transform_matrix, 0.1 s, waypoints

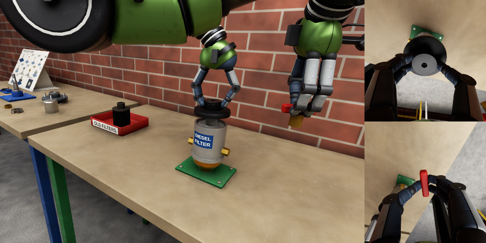R 588 -471 253, 0 0 -100, -72 -69 0, 8, tips 0 -14 144, 12 11 146, -12 11 146. L 598 -256 210, 0 0 -100, 49 -87 0, 38, tips 0 27 144, 12 -27 146, -12 -27 146. Camera 193 -616 343, 60 72 -34, 78 -63 5
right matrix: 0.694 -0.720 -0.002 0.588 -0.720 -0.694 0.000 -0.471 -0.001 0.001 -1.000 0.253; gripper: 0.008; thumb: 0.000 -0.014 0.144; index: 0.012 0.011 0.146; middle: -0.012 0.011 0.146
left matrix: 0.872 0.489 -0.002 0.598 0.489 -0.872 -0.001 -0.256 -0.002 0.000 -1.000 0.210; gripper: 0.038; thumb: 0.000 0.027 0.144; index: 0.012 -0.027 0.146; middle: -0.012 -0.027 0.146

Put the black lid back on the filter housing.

right matrix: 0.699 -0.715 -0.005 0.587 -0.715 -0.699 -0.004 -0.471 -0.001 0.006 -1.000 0.253; gripper: 0.000; thumb: 0.000 0.010 0.133; index: 0.012 -0.014 0.132; middle: -0.012 -0.011 0.135
left matrix: 0.872 0.489 -0.002 0.597 0.489 -0.872 -0.001 -0.256 -0.002 0.000 -1.000 0.191; gripper: 0.023; thumb: 0.000 -0.001 0.133; index: 0.012 -0.004 0.139; middle: -0.012 -0.003 0.138
